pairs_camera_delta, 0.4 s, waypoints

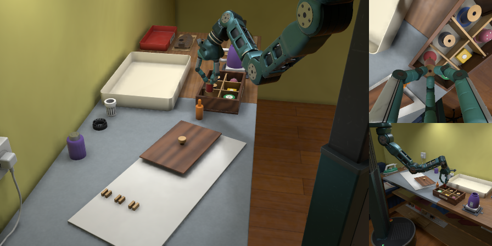R 101 -173 1581, 1 84 54, 100 2 -6, 15, tips 0 -16 152, 15 8 153, -13 8 152. Base. Camera 1616, -1 -85 -53

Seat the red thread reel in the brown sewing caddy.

position x=+0 y=+30 z=+19 rotation rx=+0.5 ry=+0.3 rz=-0.4 grip=-15 thumb thumb_x=+0 thumb_y=+9 thumb_z=-4 index index_x=-13 index_y=-8 index_z=-7 middle middle_x=+13 middle_y=-7 middle_z=-7 | base forward=+0 left=+0 turn_left=+0.0
